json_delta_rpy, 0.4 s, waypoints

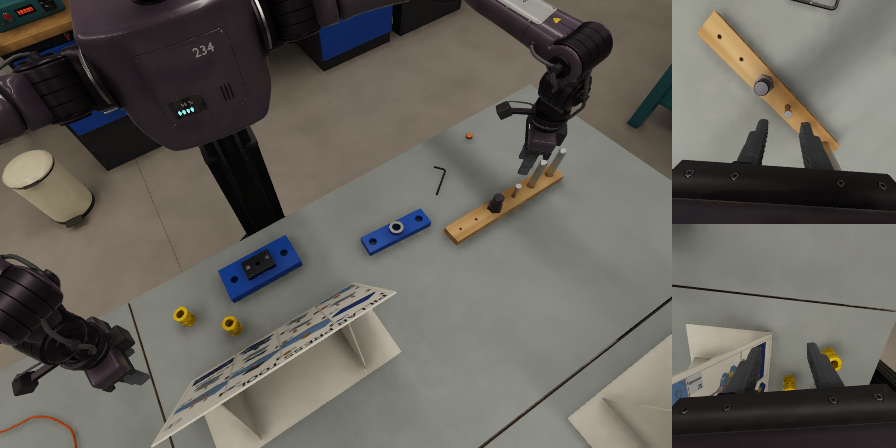R 479 -312 168, 0 0 -100, -95 -30 0, 52. L 432 597 161, -1 -1 -100, -74 67 0, 36. Base. Camera 792 17 856, -51 16 -85, 42 90 -9

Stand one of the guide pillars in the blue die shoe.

{"right": {"position": {"x": 0.1, "y": 0.0, "z": 0.1}}, "left": {"position": {"x": -1.1, "y": 73.5, "z": -13.8}, "rotation": {"roll": 0.5, "pitch": -0.3, "yaw": 38.9}}}
